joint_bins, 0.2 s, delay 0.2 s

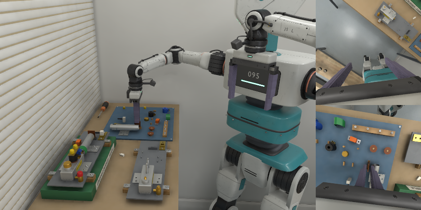R joints 103 98 -110 107 86 -85 -126, 322 -522 52, -1 0 -100, 70 72 -1, 15. L joints 127 29 -83 113 130 -98 89, 291 78 324, 0 0 -100, 0 -100 0, 128. Torso joints 397. Base. Camera 1098 562 664, -60 -71 -37, -76 65 0

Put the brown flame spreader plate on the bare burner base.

128 128 128 128 128 129 128 31 128 128 128 128 128 128 128 255 128 128 128 128
